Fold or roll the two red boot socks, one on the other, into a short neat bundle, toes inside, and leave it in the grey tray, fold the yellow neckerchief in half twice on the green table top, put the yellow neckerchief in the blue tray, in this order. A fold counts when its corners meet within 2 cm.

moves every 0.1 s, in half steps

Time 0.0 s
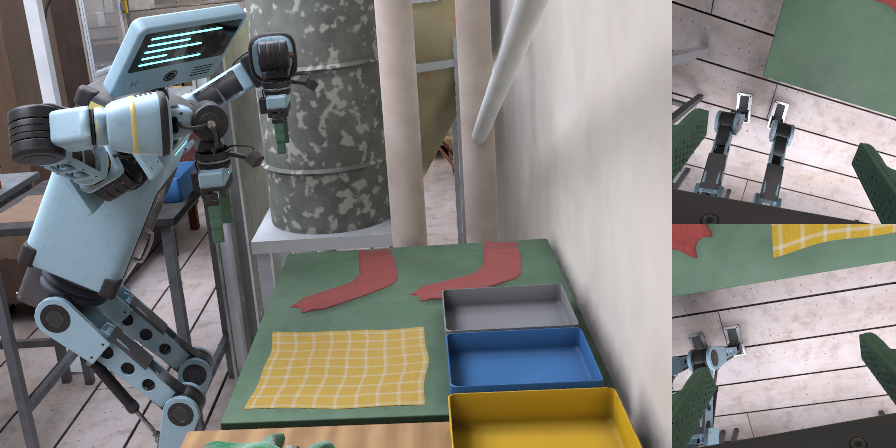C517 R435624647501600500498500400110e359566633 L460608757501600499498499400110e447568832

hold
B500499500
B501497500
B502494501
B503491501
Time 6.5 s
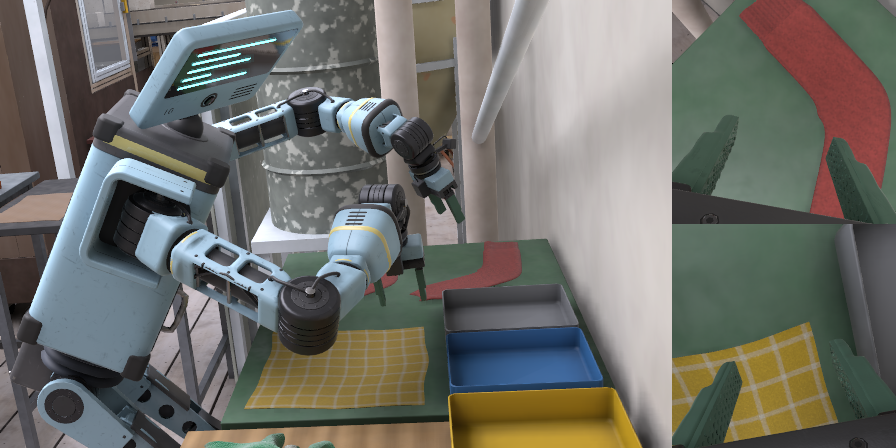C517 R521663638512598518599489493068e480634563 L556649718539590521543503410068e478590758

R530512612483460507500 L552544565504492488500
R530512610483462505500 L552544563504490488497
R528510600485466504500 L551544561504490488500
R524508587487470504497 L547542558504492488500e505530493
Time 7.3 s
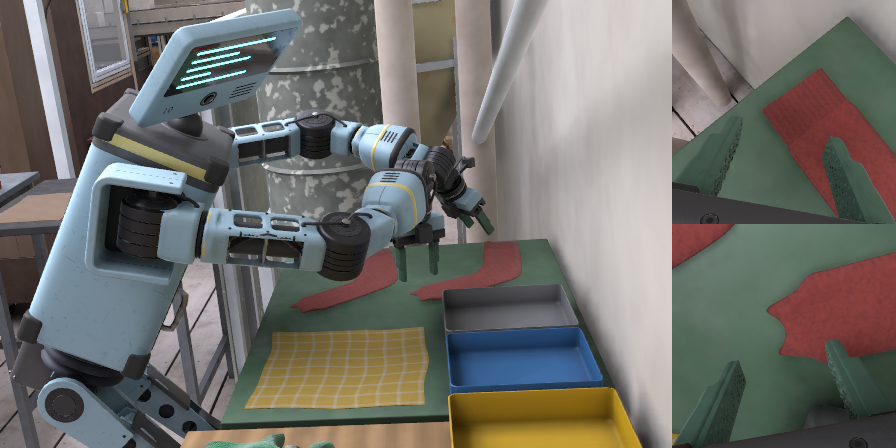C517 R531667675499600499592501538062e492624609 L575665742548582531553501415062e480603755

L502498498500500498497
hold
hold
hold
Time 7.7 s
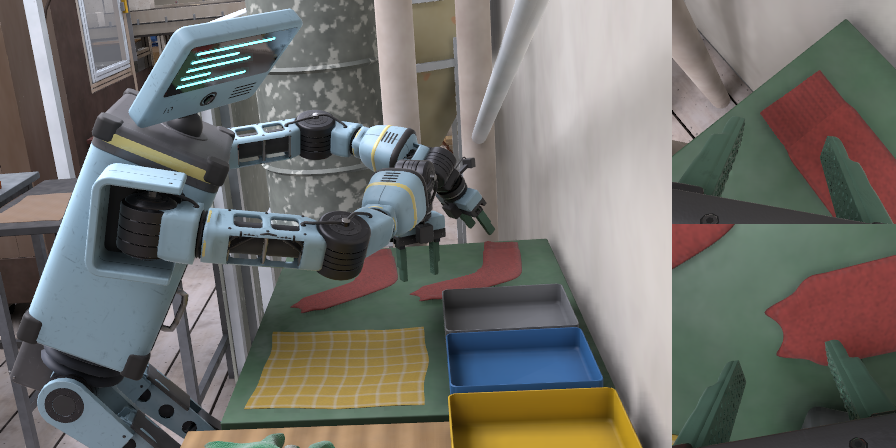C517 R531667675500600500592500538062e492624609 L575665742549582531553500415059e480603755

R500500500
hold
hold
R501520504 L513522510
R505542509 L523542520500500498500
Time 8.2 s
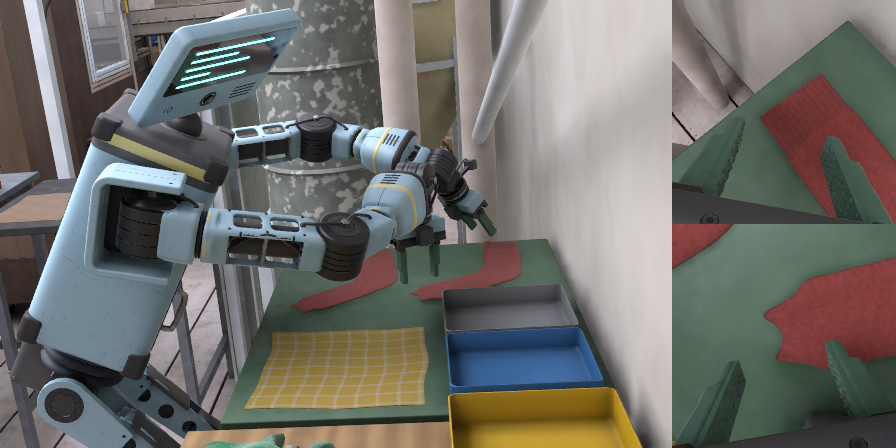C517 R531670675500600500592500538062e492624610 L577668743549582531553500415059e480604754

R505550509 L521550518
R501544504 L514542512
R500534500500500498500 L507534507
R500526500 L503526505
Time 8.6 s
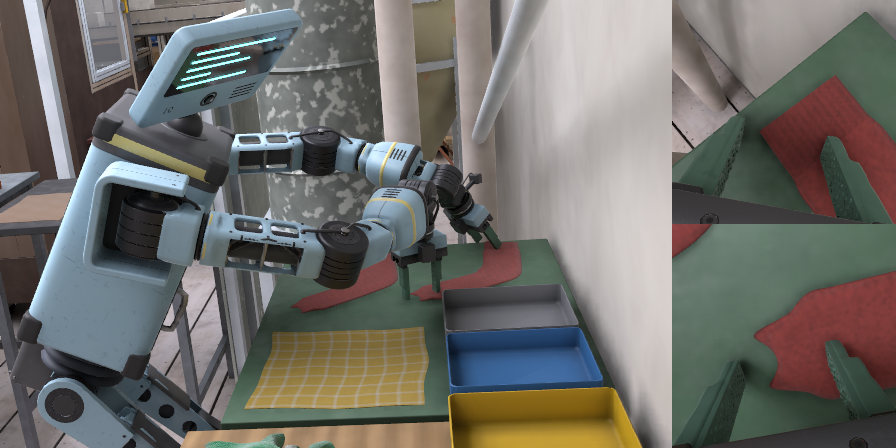C517 R532678676500600500592500538062e490629611 L580677746549581531553500415059e482611750

R500514500 L504514501
hold
hold
R500508500
R502508500500500502479 L500512500502500502481
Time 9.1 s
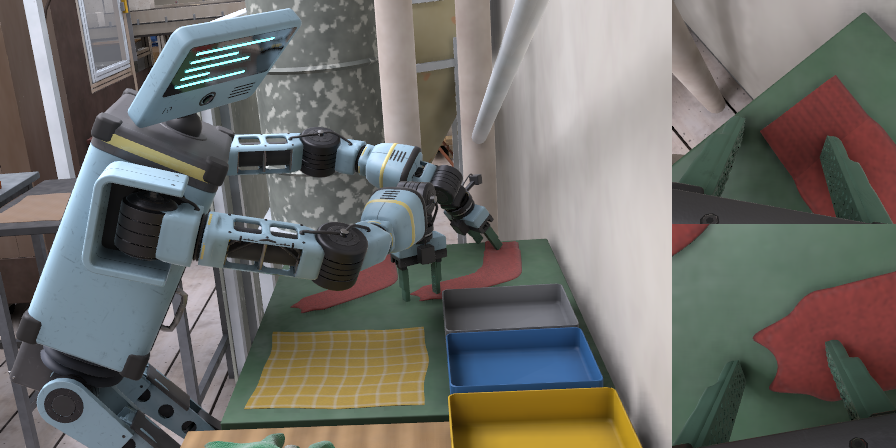C517 R532678676501600500592499538062e490629611 L580677746550581531553499415059e482612750

R510508504 L503512492
R517510507499500504467 L508512487502498502469
R521510510 L511512486
R521512510497500504490 L511512484502500502490
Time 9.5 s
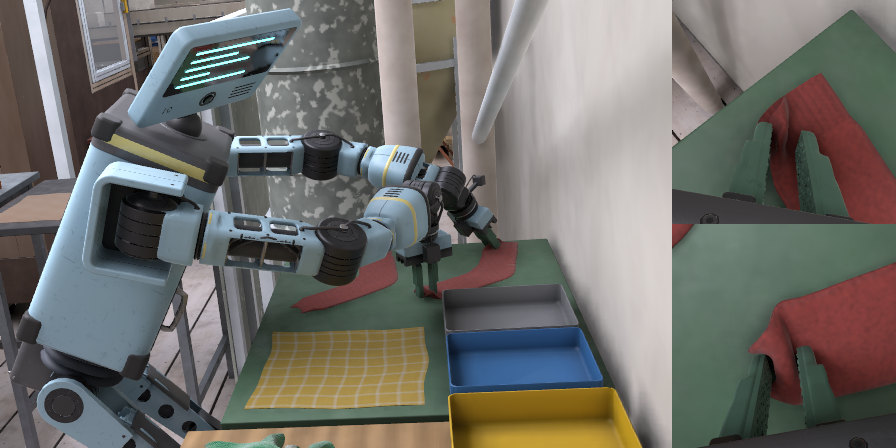C517 R535678678501600501592499538020e490628615 L582677743550581531553499415020e483613745

R521512508500500502490 L511512482500500502490
R523512508500500500492 L511512482500500502492
R515510505500500502495 L506510487
R508506503 L501504492500500502495
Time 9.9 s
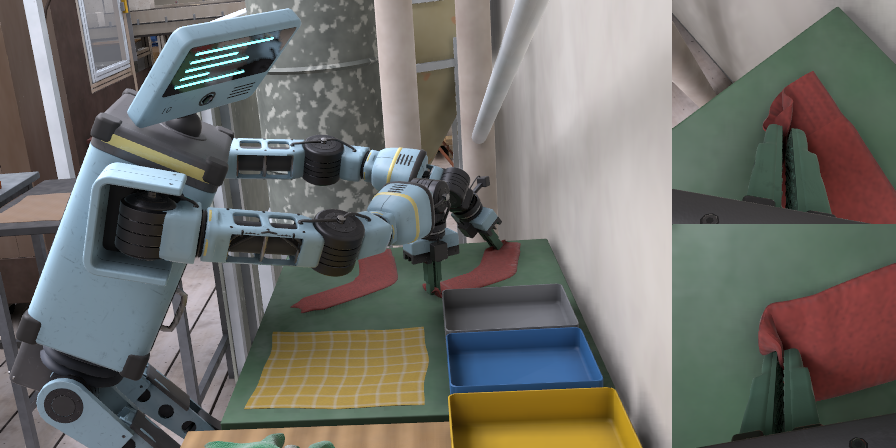C517 R539678680500600500592500538003e489625620 L584677740550581531553500415005e484615739

R496486499 L492486497
R486460500500498500500 L484460501499498504500
R474436498e513476472 L471436503497498504500e491440555
R462428498500498500500 L457428503495498503500
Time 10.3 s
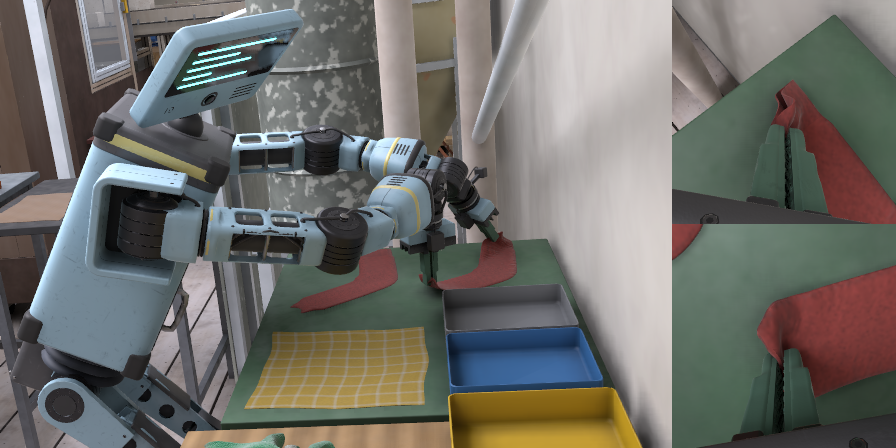C517 R536671679500600500592500539003e491623617 L581669740549582531554500416002e483608747

R444442497500496500500 L434446507495494505500
R427464498500494500500 L416468506495492507500
R419484499500494502500e504504464 L403486508494492509500e463464577
R415496498500494502500e506494466 L401494508494492509500e462472569
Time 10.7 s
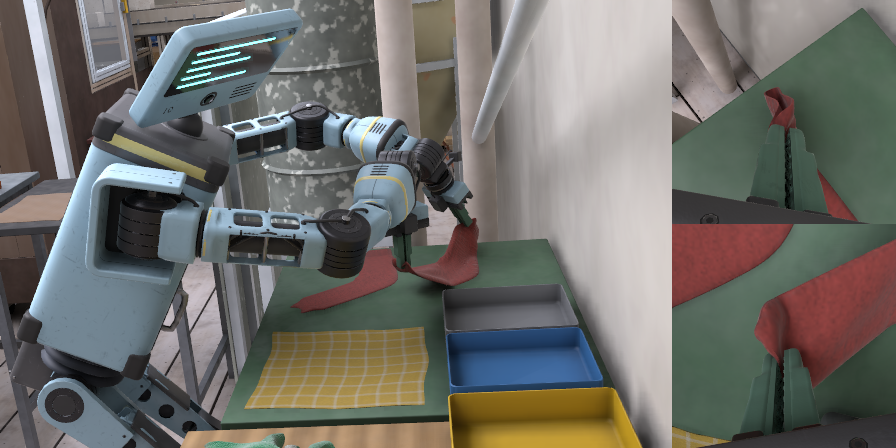C517 R524662679501600501591499542003e492622608 L566661741545584530557499418002e476597764

R413500498500494502500e506486466 L399500508494492511500e463480563
R411500497500492502500e504490476 L398502505492492511500e460486560
R413500498500492502500e503488482 L398502505492492509500e456488556
R413502498500494502500e504484490 L399502508494492509500e457492552
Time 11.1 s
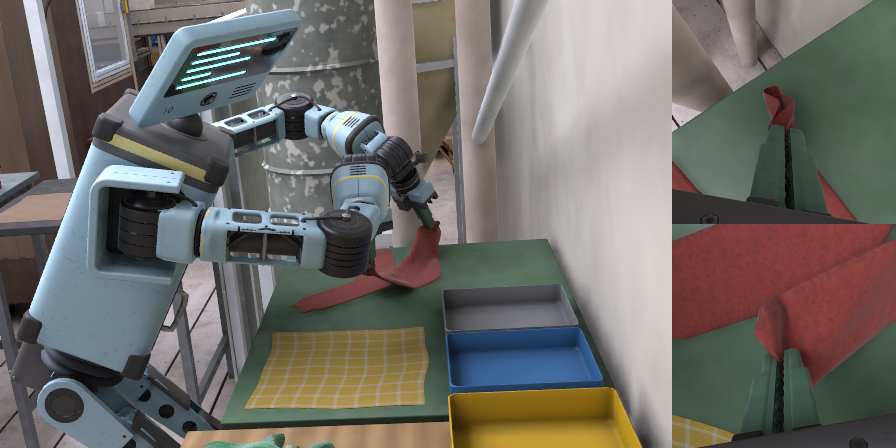C517 R503662679501600501588499547003e493620602 L542660742537589528562499421002e467594778

R415502498500494502500e501494494 L400504506494492511500e458496548
R415506498500494502500 L400508506492492511500e456500547
R419520497500494502500 L406522507492492509500e459506540
R425536498500494502500 L412538506494492509500e464514535
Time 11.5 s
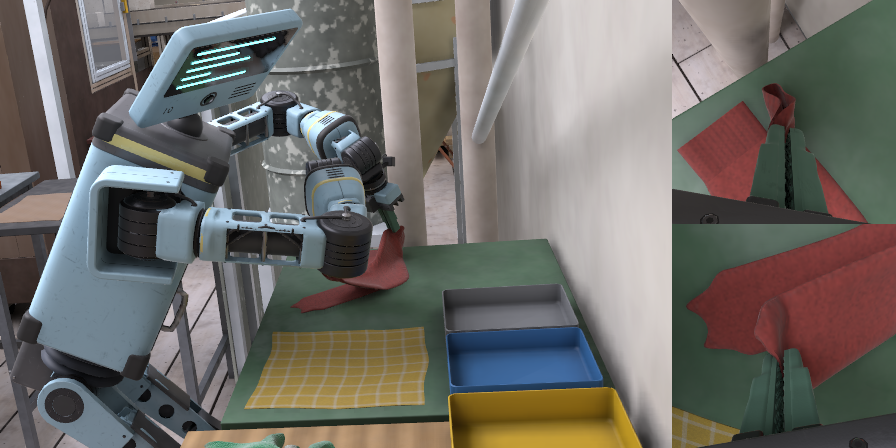C517 R484664678500600500586500551003e493621602 L520663743530592525566499425002e457594788

R441546500 L428548504497494508500e476518522
R454552498500496500500 L447554503497496506500
R466546498 L461548502497496504500
R476534500500498500517 L471534501498498502518
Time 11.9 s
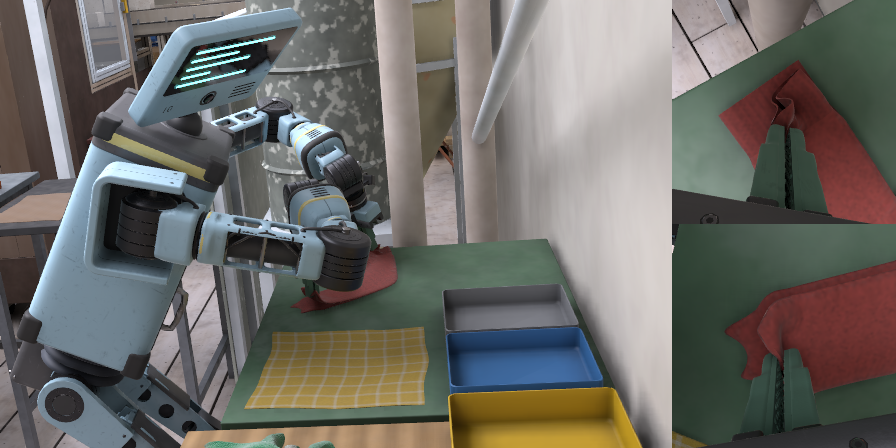C517 R473674678500600501585499553003e491628603 L508673744525594524569500427002e453598792

R481518495 L479518507
R481504491500500502534 L484506514500498502536
R482498489 L486498514
R484492489 L486492514500500500500
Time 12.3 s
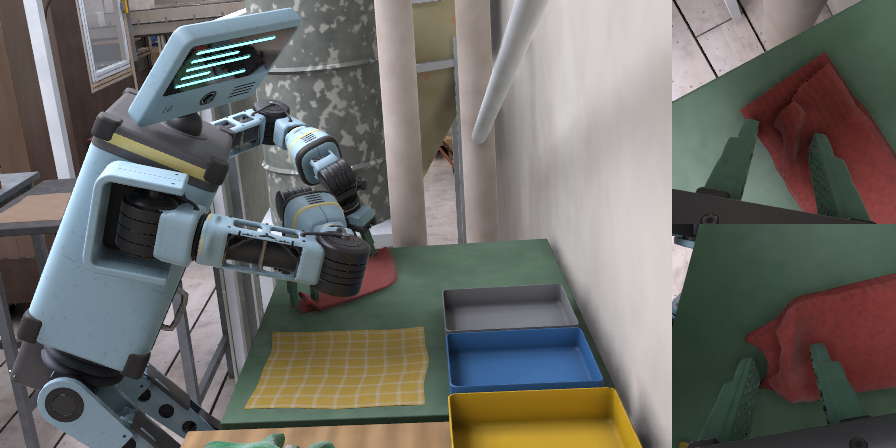C517 R470676677500600500584500554040e491630602 L504675746524594524569500428039e450600794

R491470492 L490470509
R501446492 L496446497500504500503
R517440470500506498500e517438470 L487444467501518504500
R530446444501512496500e516432438 L474458439502534511504e519472483
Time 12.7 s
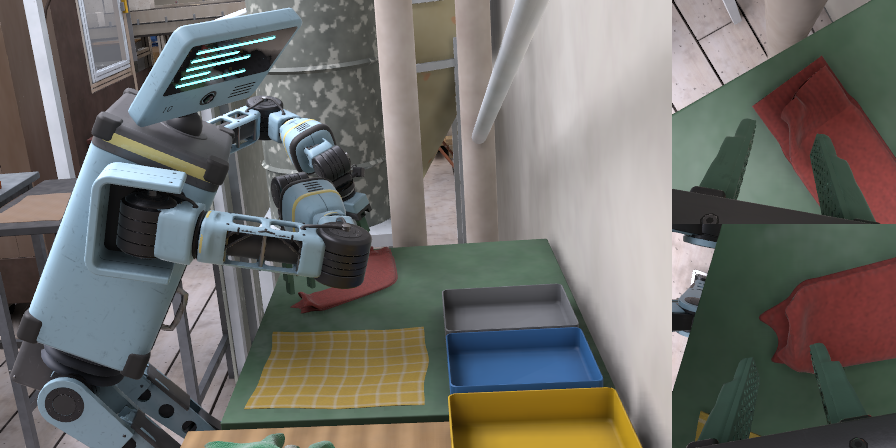C517 R469667673500600501585499552040e493622599 L501666745525594522565501424043e447596795

R537462423503516494500 L465478419502546512500e533476473
R540480415505518495500 L462496411502554512504e539486470
R542486416505518497500 L460504408502556514500e547492461
R542488418503516496500 L460506412502556514503e548492457
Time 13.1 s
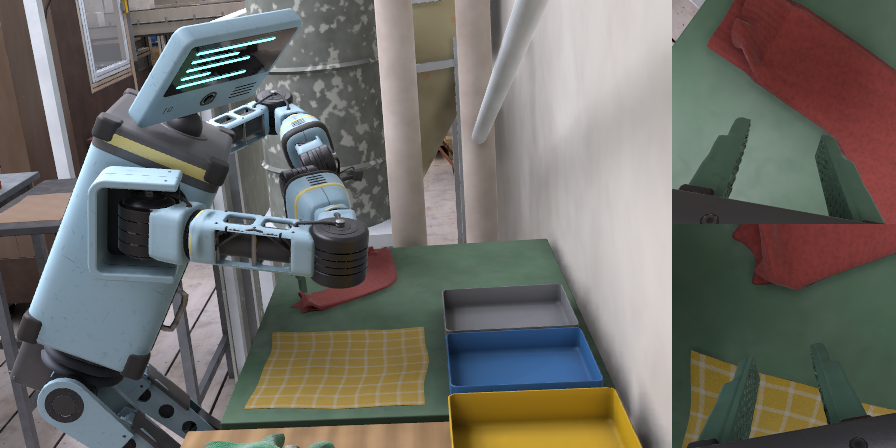C517 R478661655504600504591495540040e491616578 L493664726523596515531507405051e456592788

R542488418503516494500 L460506412502558514500e548488453
R540486419503518494500 L459504414502556514504
R540486419503518496500 L457502414502556514500
R542486420503518496500 L457504414502556514504
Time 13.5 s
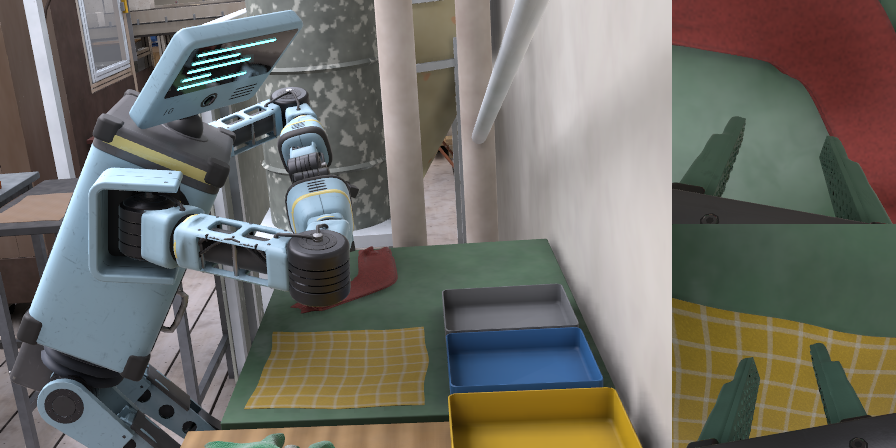C517 R487657637508599506596490528040e483614557 L484665707518598508487510401058e467591776

R542488418503516494500 L459504414502556514500
R542488418503516494500 L460504412502556514504e545498422
R540488417503518494500 L459504414502554514500e542498418
R539488421503518494500 L462504421502550512500
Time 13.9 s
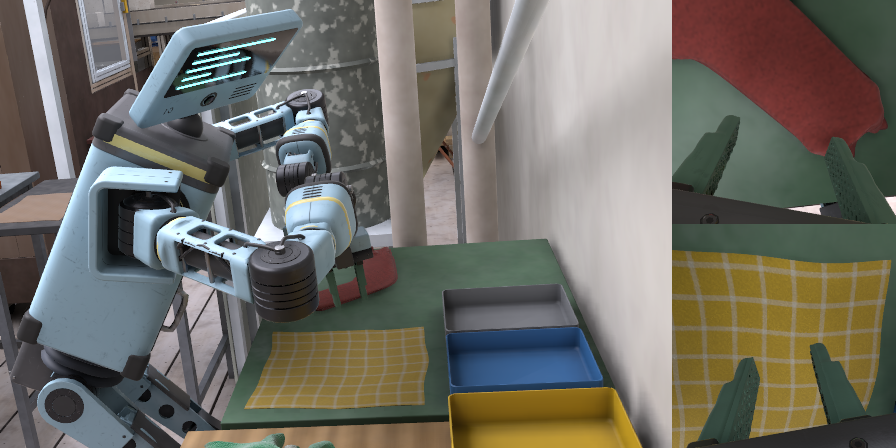C517 R496655619513599507598486515040e470612541 L475666688509599504446509416066e477591759

R533490433503514496500 L465504429500542512500
R527492446503510496500 L471502442500532510500
R517494470500506498500 L485500469499518504500
R506498491 L495500491500506500503
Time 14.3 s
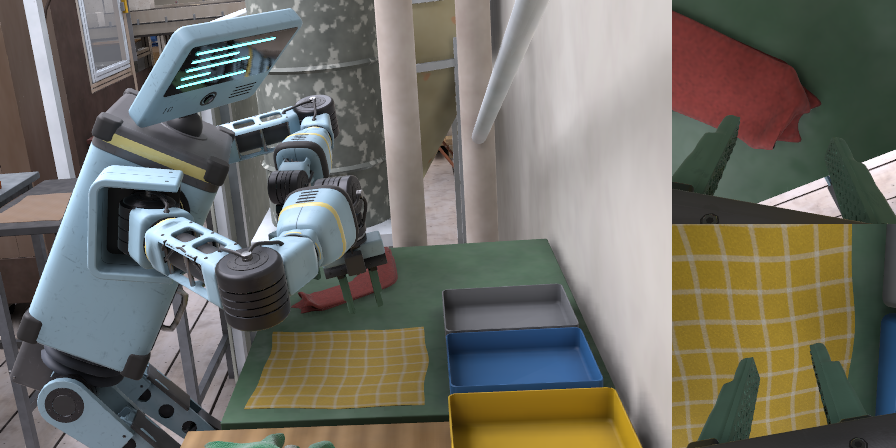C517 R502653607516598508598484507040e461610533 L469666676504600504427505432066e482592747

hold
hold
hold
hold
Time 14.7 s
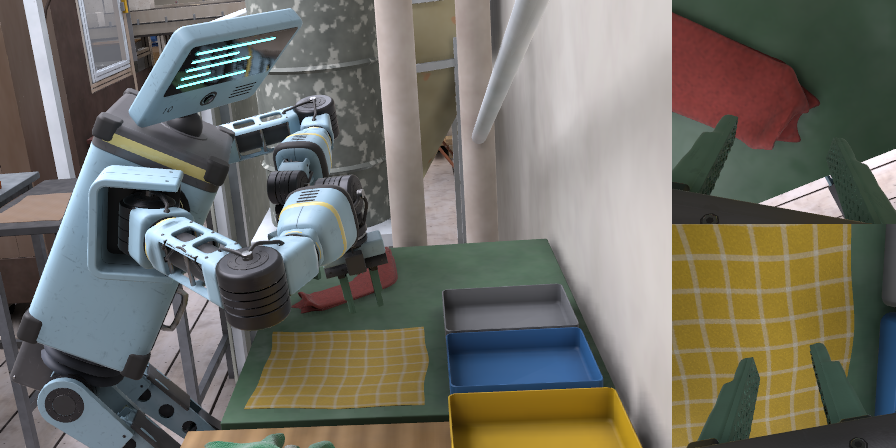C517 R502653607516598507598484507040e462610533 L469666676504600504427505432069e482592747

L502522502
L502544502
L500550500
L502544500e503524492
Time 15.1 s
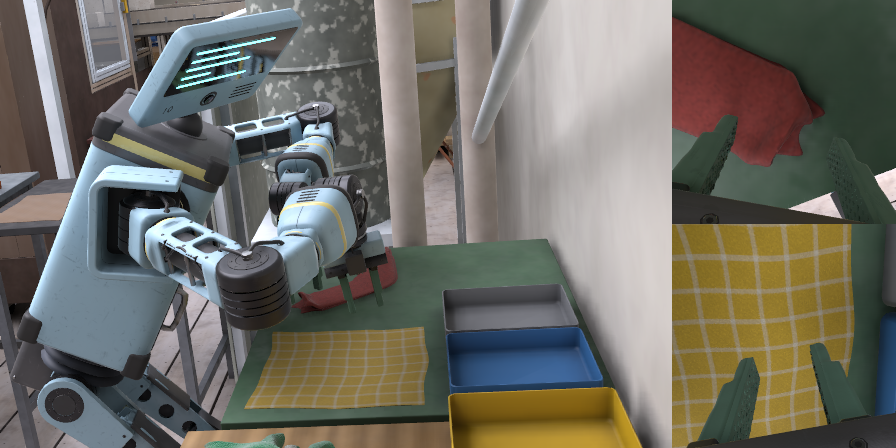C517 R502653607516599507598484507040e462610533 L469673676504600504427505432069e483597746

L502536500e503514494
L500526502500500500482
L505514507
L514506514500500500468
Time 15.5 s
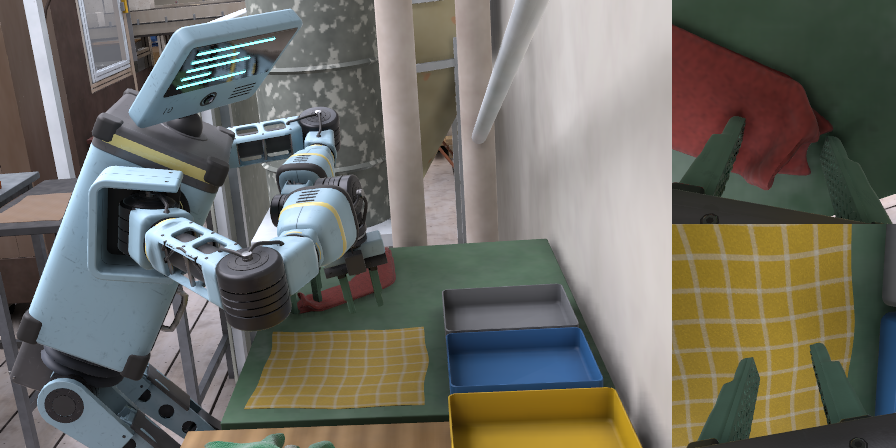C517 R502653607516598507598484507040e462611533 L470679676504600504427506432052e483599746

L516506515
L512506512500500502490
L514506514500500502490
L516508515500500502490
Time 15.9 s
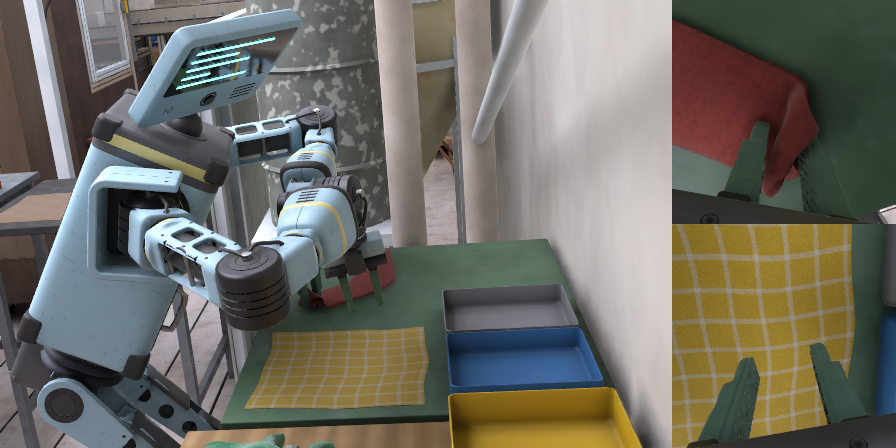C517 R502653607516598507598484507040e462611533 L473678679504600503426505432024e482599749

L516508515500500500490
L514508514500500500491
L510506512500500502493
L507500507
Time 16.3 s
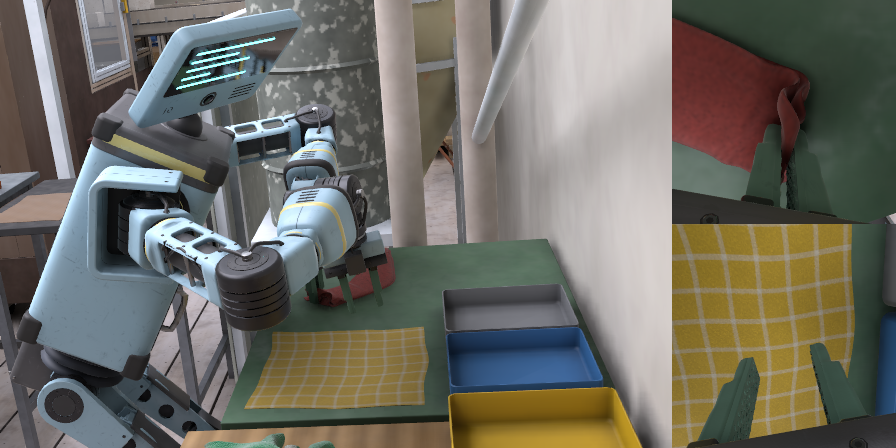C517 R502653607516598507598484507040e462611533 L475678681504600503426505433006e481599752

L510482512500494502500
L515460519497490504500
L520440528495486503500
L525430534495482503500
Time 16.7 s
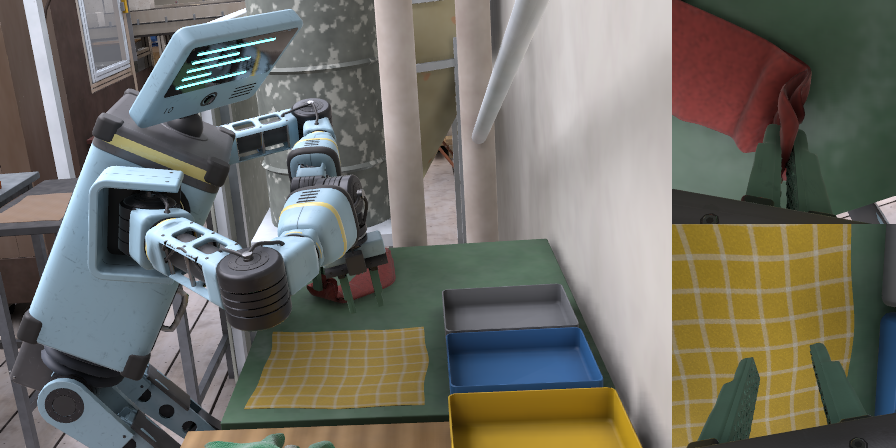C517 R502653607516598507598484507040e462611533 L478670686502600501431502428006e478595759

L533432546497478504500e469460556
Re500498500 L541436556497472504500e462462557
L546444562500468502500
L546454566500466500500
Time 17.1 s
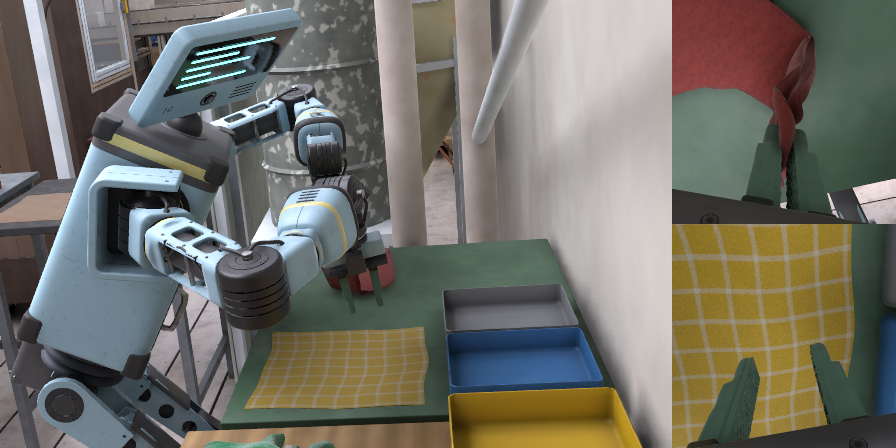C517 R502653607516599507598484507040e462610533 L487657697500600500447499415006e470587771

L549470569500466500490
L553492572502464500500
L553516572502464500500
L549536569502466500500
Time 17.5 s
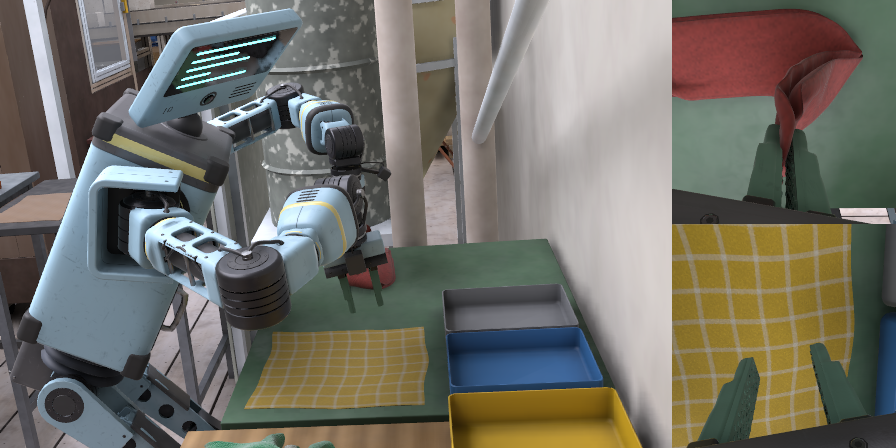C517 R502653607516598507598484507040e462610533 L498654713499600500471499404005e463589780

L546550564500468498500e484522522
L543558558500470498500
L535560548500474498500
L526560537500480500500
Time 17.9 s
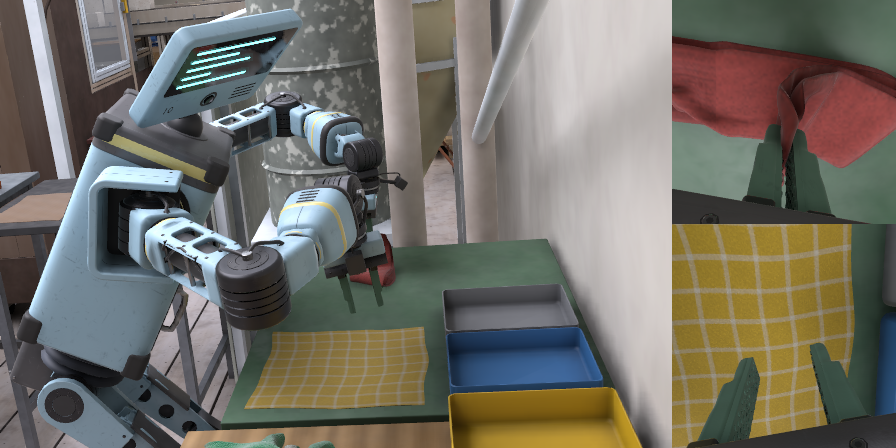C517 R502653607516598507598484507040e462610533 L507666725500600499493499400005e461594784

L520552528502486500500
L514542523502490498512
L508522515500494498500
L502504514500498500528
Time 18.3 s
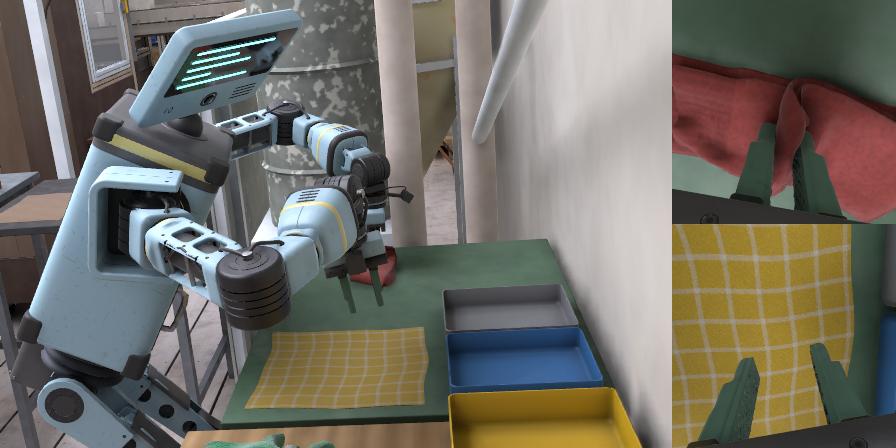C517 R502653607516598507598484507040e462610533 L510675730500600500501500400017e461599785

L500498514
L500492512
L501470506e493482505
L499450496500500500504e496472501
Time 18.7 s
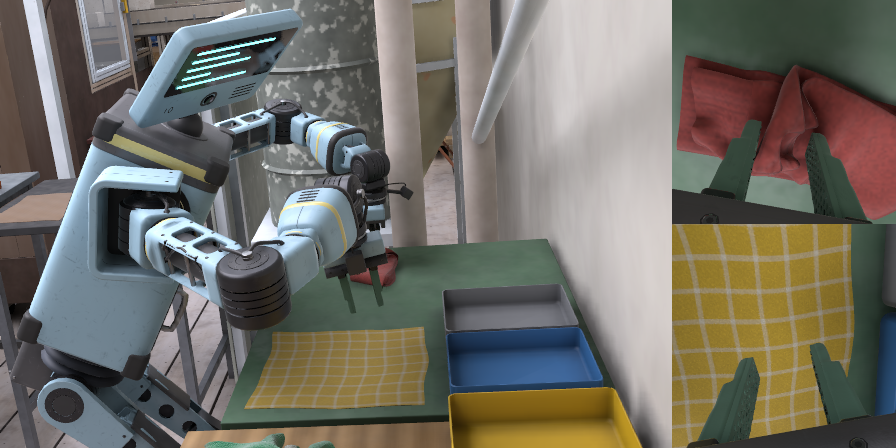C517 R502653607516599507598484507040e462610533 L511672733500600500501500400036e459598786

L495450469e508472489
L490460440502502500506
L487478421
L486496415502502500505
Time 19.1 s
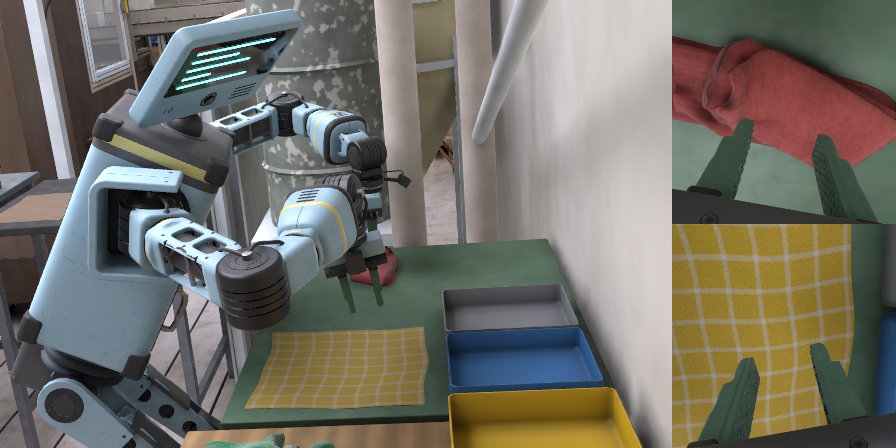C517 R502653607516598507598484507040e462610533 L508663722500600501500501400046e463593781

L486502415502502500500
L485502420502504498504e539488446
L487502431
L489500443502502500500
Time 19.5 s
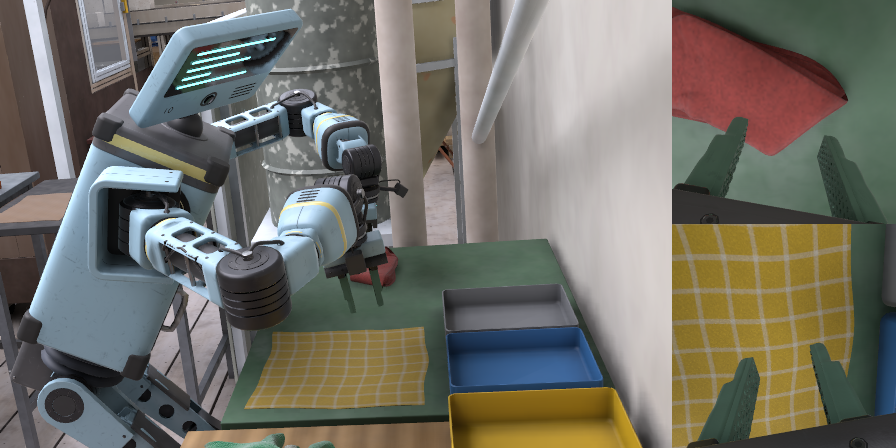C517 R502653607516598507598484507040e462610533 L505664704500600503498503400055e472591770

L495500469
L500500490
L500500500
hold
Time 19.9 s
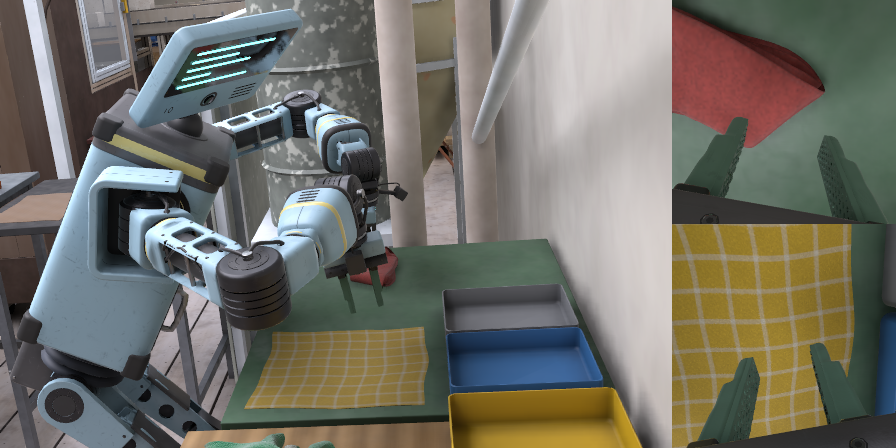C517 R502653607516599507598484507040e462610533 L505664700500600504498504400055e474591766

L500504500
L503526496500510500500
L505548495500518500500
R500500500 L507556495500518500500
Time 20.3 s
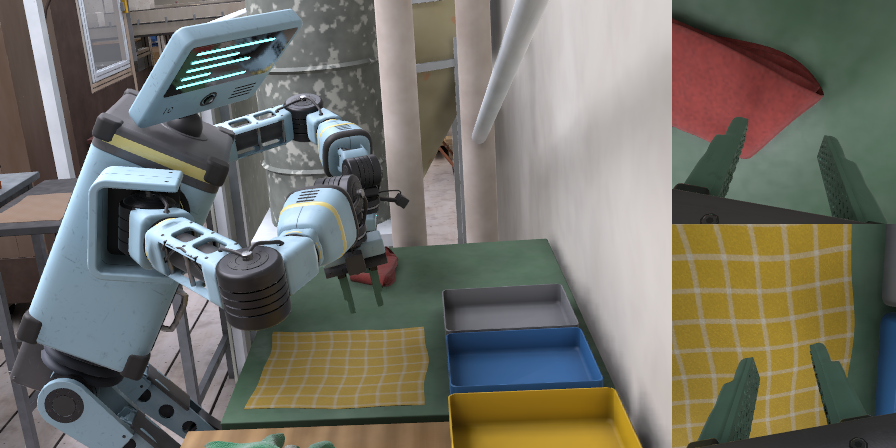C517 R502653607516598507598484507040e462610533 L505669700500600503491503400055e475595765

L505550497500514500500
L503540496500510500500
L502530500500504500482
L501518508e497500506
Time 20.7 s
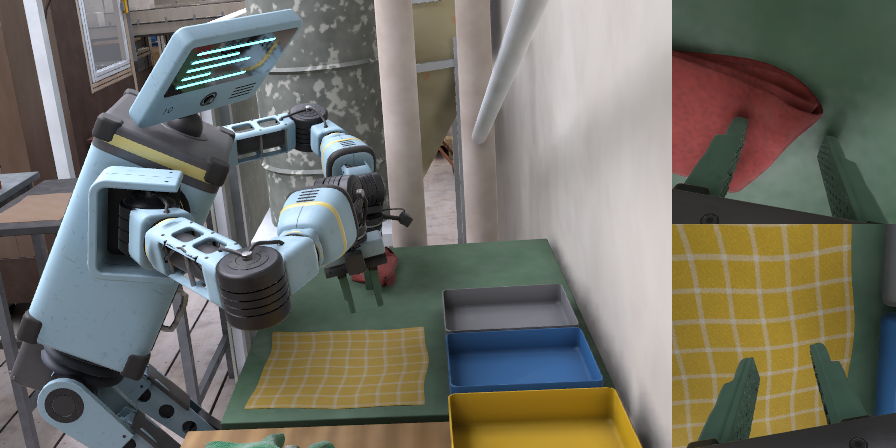C517 R502653607516598507598484507040e462610533 L506678699500600504484504401054e476600764

L501512516498500500464
L501512518
L501512520498500502490
L503512521500500502491
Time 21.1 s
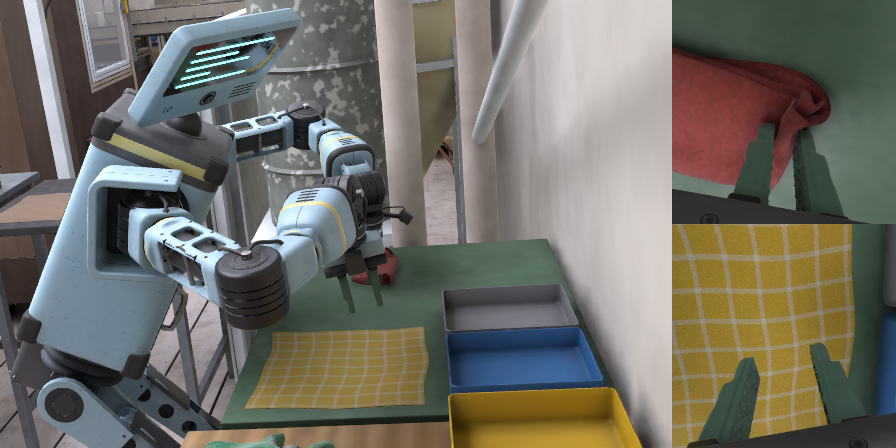C517 R502653607516598507598484507040e462610533 L507677703501600503483503401016e475599767

L502512523500498502492
L501512518500498500495
L500506514
L500488514500500502500
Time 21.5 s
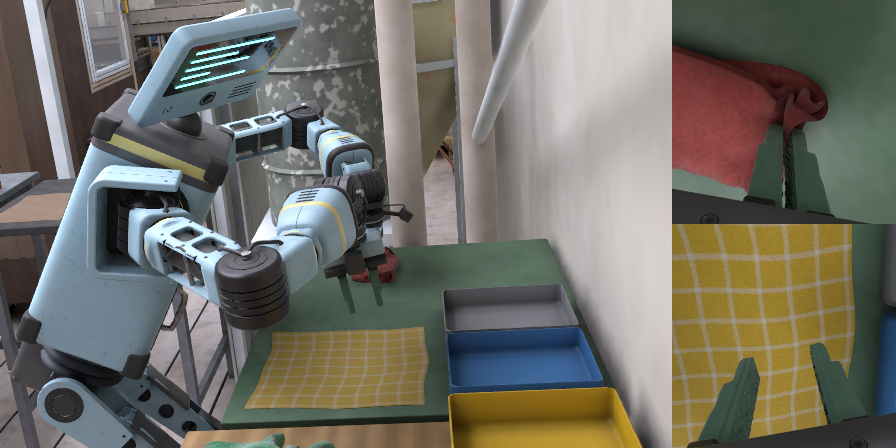C517 R502653607516598507598484507040e462610533 L507677705501600503484503401005e473599769

L500464514
L502440512498500502500
L502424512498498502490e483460519
Re500502500 L504412513498496500500e481454517
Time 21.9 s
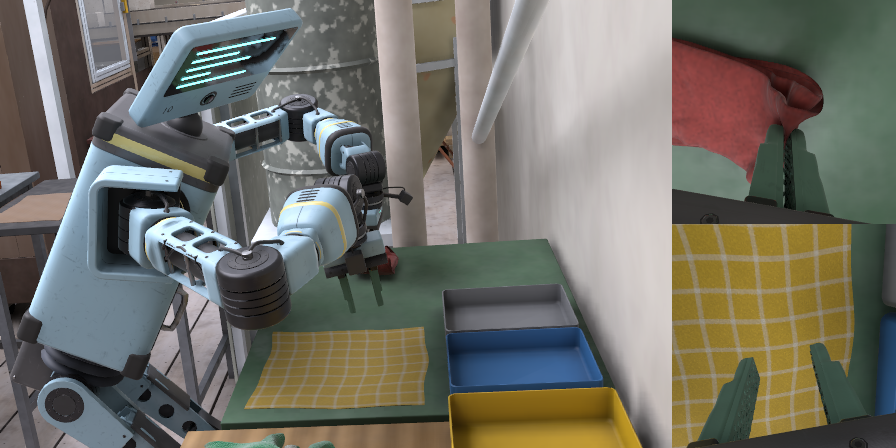C517 R502653607516598507598484507040e462610533 L508666708500600501484501401004e470593773

L508404511498494500500e482454513
L511404510498488502500e485458508
L513404504498482502500e490458496
L517404497500476500500e493458491
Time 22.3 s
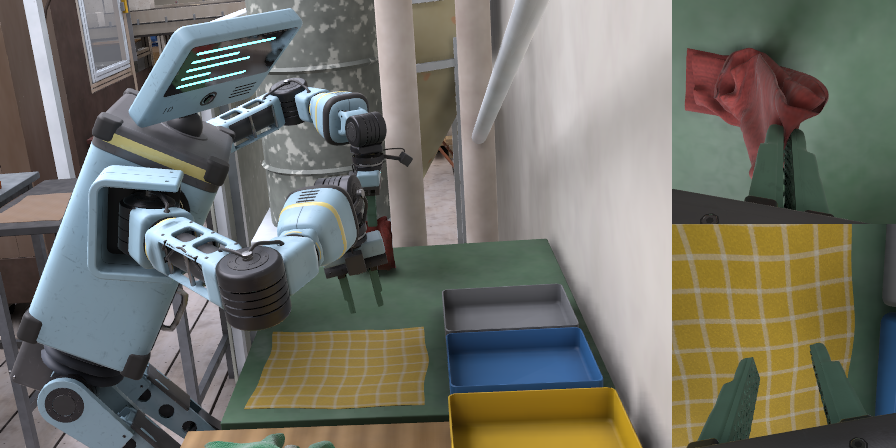C517 R502653607516599507598484507040e462611533 L510644710500600500493500400004e467583774

L520406487500470498500e499456480
L525414470497460493500e503454470
L526424456495450491500
L526438443494446489500
